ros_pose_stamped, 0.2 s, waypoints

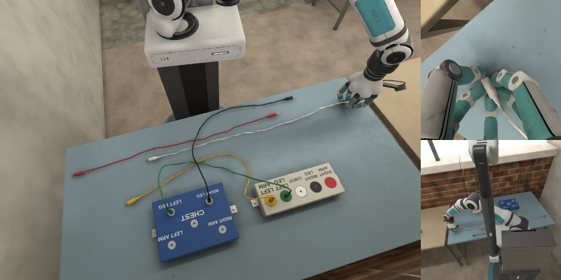R 281 620 846, -1 5 -100, 18 -98 -5, 25, tips 0 -25 147, 12 -3 147, 9 12 146, -12 17 147, -14 -5 147. Base. Camera 731 74 1522, -46 0 -89, 9 99 -5
pose: {position: {x: 0.2812, y: 0.6197, z: 0.8460}, orientation: {x: -0.996, y: -0.088, z: 0.004, w: 0.024}}
gripper: {position: 0.0249}
thumb: {thumb_x: 0.0000, thumb_y: -0.0254, thumb_z: 0.1466}
index: {index_x: 0.0119, index_y: -0.0033, index_z: 0.1469}
middle: {middle_x: 0.0094, middle_y: 0.0121, middle_z: 0.1463}
ring: {ring_x: -0.0121, ring_y: 0.0167, ring_z: 0.1466}
little: {little_x: -0.0143, little_y: -0.0047, little_z: 0.1466}
base: {forward: 0.0000, left: 0.0000, turn_left: 0.000}

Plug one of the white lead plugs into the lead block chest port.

pose: {position: {x: 0.2823, y: 0.6186, z: 0.8513}, orientation: {x: -0.996, y: -0.089, z: 0.001, w: 0.026}}
gripper: {position: 0.0200}
thumb: {thumb_x: 0.0000, thumb_y: -0.0223, thumb_z: 0.1451}
index: {index_x: 0.0067, index_y: -0.0023, index_z: 0.1436}
middle: {middle_x: 0.0060, middle_y: 0.0081, middle_z: 0.1435}
ring: {ring_x: -0.0093, ring_y: 0.0129, ring_z: 0.1440}
little: {little_x: -0.0088, little_y: -0.0030, little_z: 0.1436}
base: {forward: -0.0001, left: -0.0002, turn_left: 0.000}
